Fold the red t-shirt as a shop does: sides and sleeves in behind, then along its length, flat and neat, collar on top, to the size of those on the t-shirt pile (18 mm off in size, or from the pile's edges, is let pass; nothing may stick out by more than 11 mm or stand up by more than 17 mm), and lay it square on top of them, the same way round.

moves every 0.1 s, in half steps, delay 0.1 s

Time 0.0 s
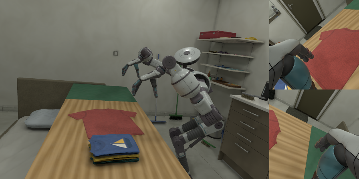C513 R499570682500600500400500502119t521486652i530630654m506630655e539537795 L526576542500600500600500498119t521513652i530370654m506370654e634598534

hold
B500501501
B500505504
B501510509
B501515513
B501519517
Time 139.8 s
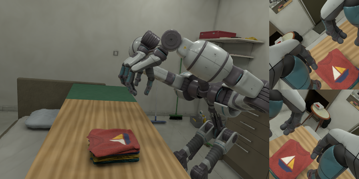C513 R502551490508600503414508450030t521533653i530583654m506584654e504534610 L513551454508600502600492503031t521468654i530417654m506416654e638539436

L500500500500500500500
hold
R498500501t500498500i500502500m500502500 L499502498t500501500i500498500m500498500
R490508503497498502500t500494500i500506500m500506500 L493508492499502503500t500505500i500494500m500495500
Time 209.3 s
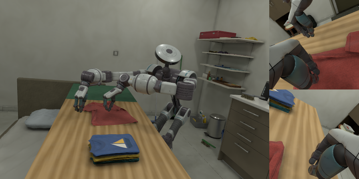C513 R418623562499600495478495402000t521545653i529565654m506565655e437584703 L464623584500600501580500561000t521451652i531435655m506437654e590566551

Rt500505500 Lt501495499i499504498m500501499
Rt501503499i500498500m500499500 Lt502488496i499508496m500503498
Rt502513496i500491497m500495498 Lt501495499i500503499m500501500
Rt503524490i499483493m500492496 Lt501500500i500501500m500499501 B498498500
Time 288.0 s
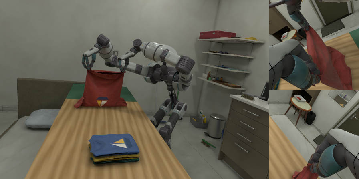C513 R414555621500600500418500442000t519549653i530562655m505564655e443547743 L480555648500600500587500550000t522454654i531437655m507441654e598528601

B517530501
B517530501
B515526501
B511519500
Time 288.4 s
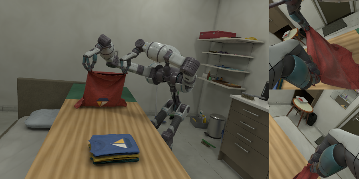C513 R420556606500600500419500442000t519549653i530562655m505564655e447547730 L485556633500600500586500550000t522454654i531437655m507441654e603528589

B505509500
hold
R498498508
hold
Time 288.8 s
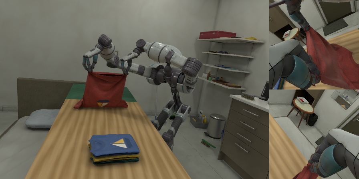C513 R421556602500600500419500442000t519549653i530562655m505564655e449547724 L486556629500600500586500550000t522454654i531437655m507441654e605528583

hold
hold
hold
hold
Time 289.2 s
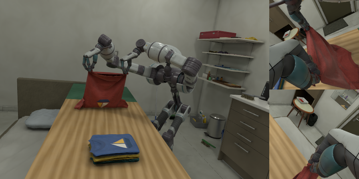C513 R421556603500600500419500442000t519549653i530562655m505564655e449547725 L486556630500600500586500550000t522454654i531437655m507441654e605528583

hold
hold
hold
hold
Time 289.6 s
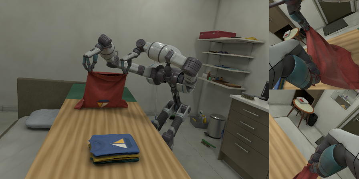C513 R421555603500600500419500442000t519549653i530562655m505564655e449547725 L486556630500600500586500550000t522454654i531437655m507441654e605528583

hold
hold
hold
hold
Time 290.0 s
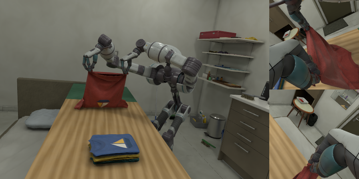C513 R421555603500600500419500442000t519549653i530562655m505564655e449547725 L486556630500600500586500550000t522454654i531437655m507441654e605528583

hold
hold
hold
hold
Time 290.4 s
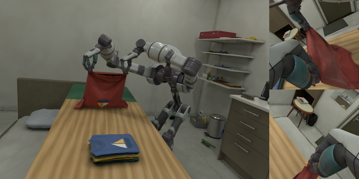C513 R421556603500600500419500442000t519549653i530562655m505564655e449547725 L486556630500600500586500550000t522454654i531437655m507441654e605528583

hold
hold
R504508491 L504508491
R509518479 L509516479
R513526470 L511524471500502500500
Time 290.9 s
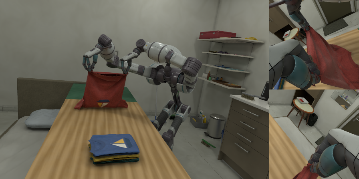C513 R421556603500600500419500442000t519549653i530562655m505564655e449547724 L487556629500600500586500550000t522454654i531437655m507441654e605528583

R512528465 L513528467
R514530464498502501500 L514530464500502500500
R514532464 L516530463500502500500
R515536462 L517534461500504500500
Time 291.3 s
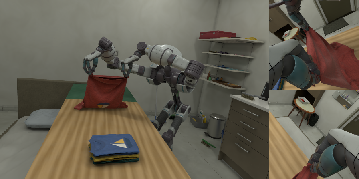C513 R424562596500600500418500442000t519549653i530562655m505564655e450549719 L489561623500600500587500549000t522454654i531437655m507441654e610533580

R516540456501502502500 L517540458e538526483
R519544452 L517544453500502500500
R521546451499502503500e512514465 L519544452500502500500
R520548450e513516467 L522546450500504500500
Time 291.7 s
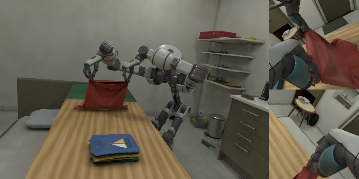C513 R427569587499600500418499443000t519549653i530562655m505564655e452553712 L493569614500600500588500548000t522454654i531437655m507441654e617539576

R520550450e515516466 L522548450500504500500
R520552447498500501500 L520552447
R522554446 L519554445500502500500
R522560446498502501500 L522560446
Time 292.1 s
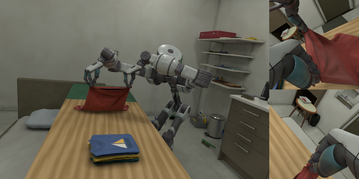C513 R431579577498600499417498444000t519549653i530562655m505564655e455556705 L497579604500600500589500546000t522454654i531437655m507441654e626546573

R521558444498500504500 L522560446500504500500
R522560446498500504500 L523560443e548534491
R522560446e524522461 L521560444
R520562447 L522560446501502502500
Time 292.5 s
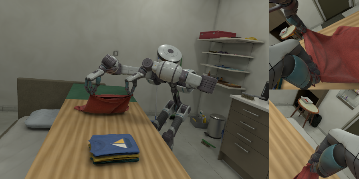C513 R436592566497600498417497444000t519549653i530562655m505564655e460562696 L501592593500600500590500544000t522454654i531437655m507441654e635555571

R520558447498500504500 L520560447
R521564449 L521564449500502500500
R521560449 L521560449
R519560452498500501500 L519558452500502500500
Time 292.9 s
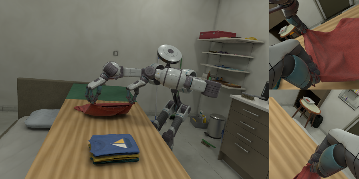C513 R441604555496600497417495444000t519549653i530562655m505564655e466567687 L506604582500600500590500543000t522454654i531437655m507441654e643562570

R518556455498500504500 L519558452500502500500
R517556458e532520463 L516556456500502500500e526522501
R516554459498500504500e533518465 L517554458500502500500e527518499
R515550462e534520467 L516550463500504500500e522520499
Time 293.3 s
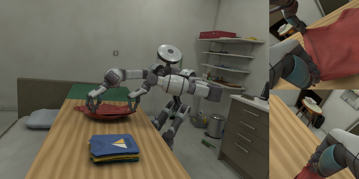C513 R444616545495600497417494444000t519549653i530562655m505564655e473573678 L510616572500600500591500542000t522454654i531437655m507441654e648568570

R514548464497500502500e533522465 L516550463e520522498
R514544464 L514544464
R513540467 L512540465500502500500
R513534467499500503500 L512534468
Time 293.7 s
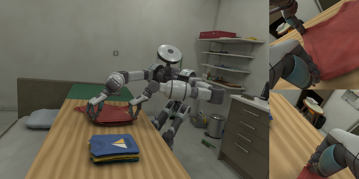C513 R447626538494600496417492444000t519549653i530562655m505564655e480577671 L513626564500600500592500540000t522454654i531437655m507441654e652572570

R512532468 L513530470
R511528471 L514528472
R511522475 L510522473
R507510484 L506512483
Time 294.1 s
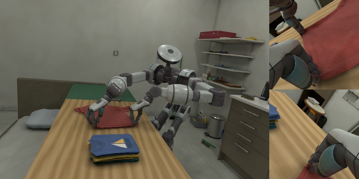C513 R450633531493600496417492444000t519549653i530562655m505564655e489580664 L516633558501600500592499539000t522454654i531437655m507441654e655575571

hold
hold
R498500501498500501500
hold
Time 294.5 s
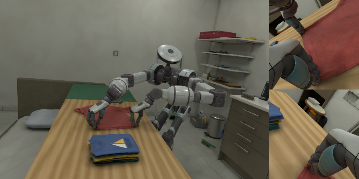C513 R451634529493600495418491444000t519549653i530562655m505564655e492580662 L517634556500600500592500539000t522454654i531437655m507441654e655576571

hold
hold
hold
R497500499t507536483
R495500496502500499500t506526489i498485493m502494496
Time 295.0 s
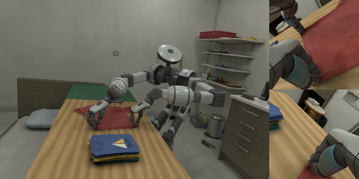C513 R451635529492600495418491444000t519549653i530562655m505564655e492580663 L517634556500600500592500539000t522454654i531437655m507441654e655576571

R493500495t504502497i499505500m501509499
R494500494501500497500t503483500i500521500m501517500
R494500497501500497500t505479501i502523500m500516500
R494500497t502480501i501519499m500514501
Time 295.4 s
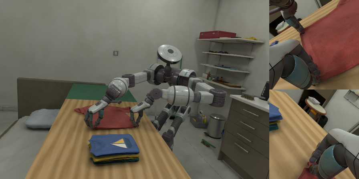C513 R450635528494600496418493444015t521541653i529575655m506577654e494580661 L516634556500600500592500539000t522454654i531437655m507441654e655576571

R494500497502500499500t500493500i500507499m500507500
R494500497i500501500
R495498496t500502500
R494496497502502499500
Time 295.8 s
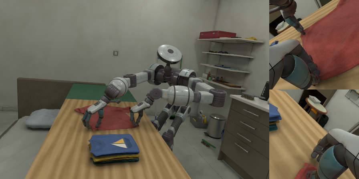C513 R448635528495600497417494444037t521529653i530587654m506586654e498579658 L517634556500600500592500539000t522454654i531437655m507441654e655576571

R493484499501502497500
R497470502501500497500
R494464510
R496466514502500499500
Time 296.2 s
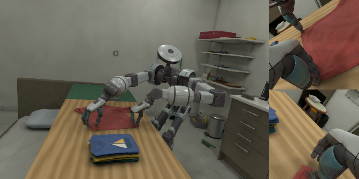C513 R447631528496600497417496444036t522530653i530587655m506586654e501577657 L517634555500600500592500539000t522454654i531437655m507441654e655576571

R497470520
R500474525501500497500
R502478536
R503480546e426492556
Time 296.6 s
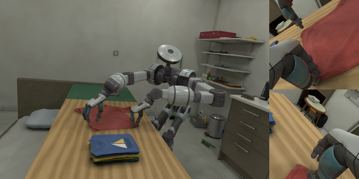C513 R447625532497600498417496444036t522530653i530587655m506586654e492575662 L517634556500600500592500539000t522454654i531437655m507441654e655576571

R506480559
R508478571
R511480581502500496500
R512482590
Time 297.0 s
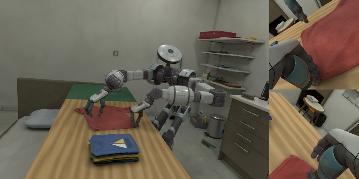C513 R448620545497600498417496444036t522530653i530587655m506586654e476574675 L517634556500600500592500539000t522454654i531437655m507441654e655576571

R514484598e429498589
R515486607502500496500e432496594
R517488610e439498595
R519490611504500495500e447502592
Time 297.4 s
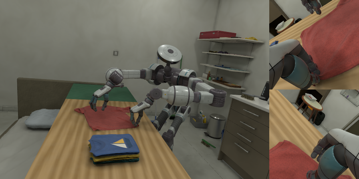C513 R451617565498600498417497445036t522530653i530587655m506586654e461574694 L516634556500600500592500539000t522454654i531437655m507441654e655576571

R520494608e454502588
R522496603e461502584
R523500597504498495500e467502579
R527500593e473504573
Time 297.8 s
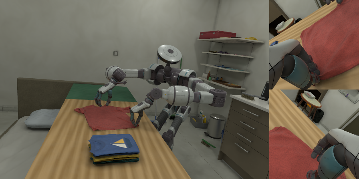C513 R455615587498600499417498444036t522530653i530587655m506586654e450575713 L516634556500600500592500539000t522454654i531437655m507441654e655576571

R531502591504498495500e476504571
R537500589e479502569
R544502590504498495500e484502564
R548500588e486500561
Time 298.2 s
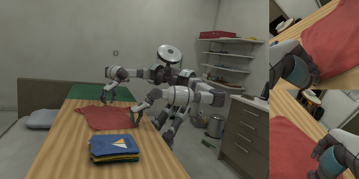C513 R462616606500600500418500443036t522530653i530587655m506586654e445576728 L516634556500600500592500539000t522454654i531437655m507441654e655576571

R550502584504498495500e489500554
R553502581e491502549
R553502573e492500543
R552502567503498498500e495500535
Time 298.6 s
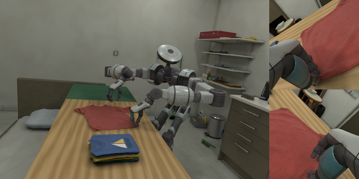C513 R472615623502600501418502442036t522530653i530587655m506586654e442576741 L516634556500600500592500539000t522454654i531437655m507441654e655576571

R552500560505498497500e495498528
R551502554504498495500e499500519
R548502544e500500512
R546504536502498496500e499500507
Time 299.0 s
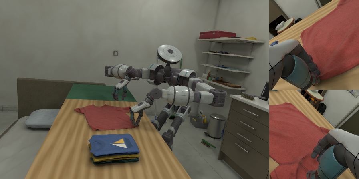C513 R482616636503600502419504442036t522530653i530587655m506586654e441576747 L517634556500600500592500539000t522454654i531437655m507441654e655576571

R546508532
R543514526503496498500
R541520520
R539522517502496496500
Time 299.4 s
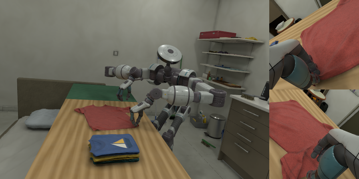C513 R491618642504600503420505440036t522530653i530587655m506586654e441577748 L517634556500600500592500539000t522454654i531437655m507441654e655576571

R537522516
R530520513
R518512508
hold
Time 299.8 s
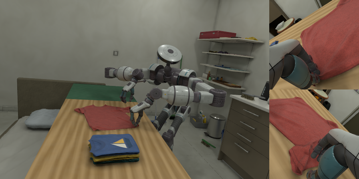C513 R498622645505600504421507439036t522530653i530587655m506586654e442580747 L516634556500600500592500539000t522454654i531437655m507441654e655576571

hold
hold
R497506502502498499500
R493510504
R491516508502500496500e498500517
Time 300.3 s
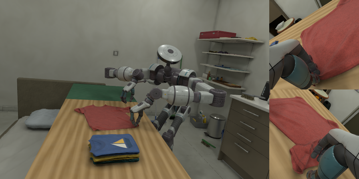C513 R498622645506600504421507439036t522530653i530587655m506586654e442580747 L517634556500600500592500539000t522454654i531437655m507441654e655576571

R491520508
R491524508502500496500
R491526505502500496500
R491528505502500496500
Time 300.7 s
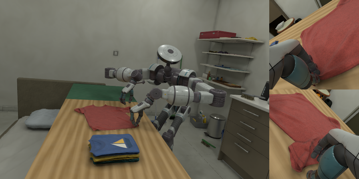C513 R497626647508600506422510439036t522530653i530587655m506586654e441581750 L517634556500600500592500539000t522454654i531437655m507441654e655576571

R492530502502500496500
R496530500
R497528499502500499500
R499524498502500499500
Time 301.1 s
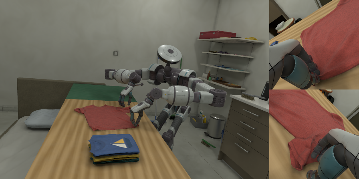C513 R495632647510599508422513439036t522530653i530587655m506586654e442585752 L516634556500600500592500539000t522454654i531437655m507441654e655576571

R499518498
hold
R500504500
hold
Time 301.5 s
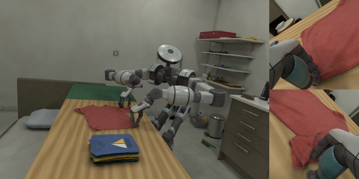C513 R495636647511599509422514439036t522530653i530586655m506586654e442587753 L517634556500600500592500539000t522454654i531437655m507441654e655576571

hold
R500502504
R502504508
R502504512e499494510
R503504514
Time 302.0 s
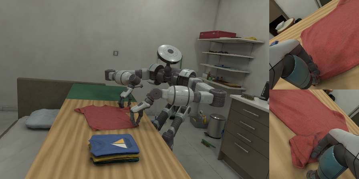C513 R495636648511599508422513439036t522530653i530586655m506586654e442587753 L517634556500600500592500539000t522454654i531437655m507441654e655576571

R503504517
R504504519
R502504520
R502504520
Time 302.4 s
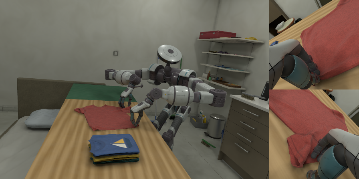C513 R496636651510599508422513439036t522530653i530586655m506586654e442586756 L517634556500600500592500539000t522454654i531437655m507441654e655576571

R502504520i499500500
R504504519
R502504515
R501504513
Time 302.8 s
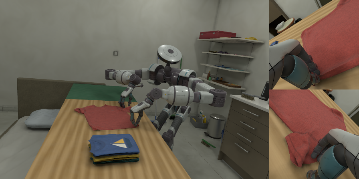C513 R496636654510599508422513439036t522530653i530586654m506587654e441586759 L517634556500600500592500539000t522454654i531437655m507441654e655576571

Ri500499500
hold
hold
R501494502500500500500t500502500i500498500m500499500
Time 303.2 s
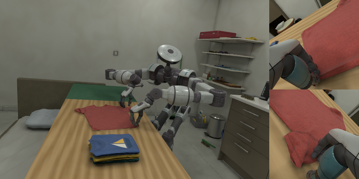C513 R496636656510599508422513439036t522530653i530586654m506587654e441586761 L517634556500600500592500539000t522454654i531437655m507441654e655576571

R501484502499502503500t500503500
R503476501498502504500t501513497i500492498m500496499
R504472495498502504500t500501500i500498500m500498500
R507478492496502505500t500507498i500496499m500497499
